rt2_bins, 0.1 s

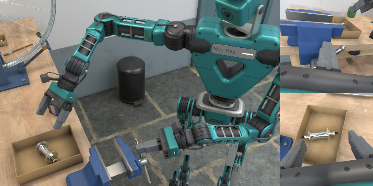R 481 -566 136, 64 -27 -72, -39 -92 0, 94. L 474 -229 95, 46 -87 -17, -88 -47 0, 0. Camera 1047 -21 841, -73 -26 -64, -33 94 -1

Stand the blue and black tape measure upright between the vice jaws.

0 110 120 128 129 131 133 0 128 128 128 128 128 128 252
